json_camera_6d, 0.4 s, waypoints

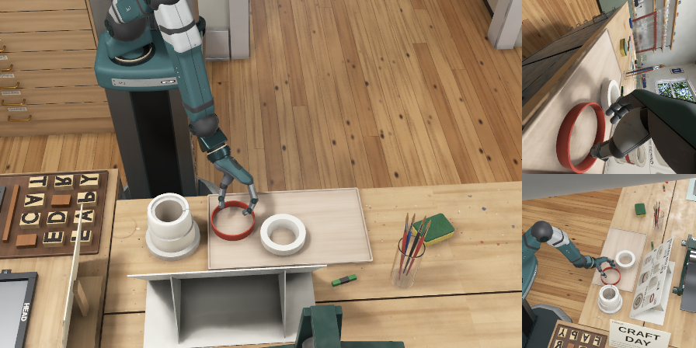R -70 87 1708, -16 95 26, 96 22 -19, 57, tips 15 11 126, 22 87 125, 4 79 126. Camera 1409, 0 -66 -75
{"arm": {"position": [-0.070, 0.087, 1.708], "rotation": [0.235, -0.223, 0.946, 0.959, 0.215, -0.187], "gripper": 0.057, "thumb": [0.015, 0.011, 0.126], "index": [0.022, 0.087, 0.125], "middle": [0.004, 0.079, 0.126]}}

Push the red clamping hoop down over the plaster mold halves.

{"arm": {"position": [-0.070, 0.087, 1.708], "rotation": [0.234, -0.225, 0.946, 0.959, 0.213, -0.187], "gripper": 0.096, "thumb": [0.014, -0.035, 0.108], "index": [0.021, 0.130, 0.107], "middle": [0.004, 0.131, 0.109]}}
